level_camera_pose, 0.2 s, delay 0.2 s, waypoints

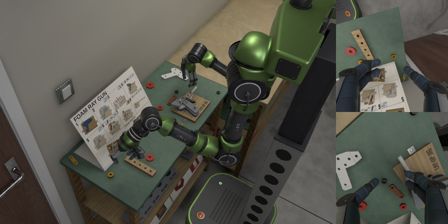R 146 1185 1346, 2 100 -4, 47 -4 -88, 56, tips 0 -37 146, 12 36 147, -12 36 147. L -146 1104 769, -25 97 4, -77 -18 -61, 49, tips 0 34 145, 12 -32 146, -12 -32 147. Base. Camera 1281, 2 73 68, 100 -3 0
R537796586502600496547496412056t500500500i500500500m500500500 L463776442475597504423482439049t500500500i500500500m500500500 B500500500

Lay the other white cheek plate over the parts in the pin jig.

R532803609500600498470498405057 L463776442475597504422482440049i500499500
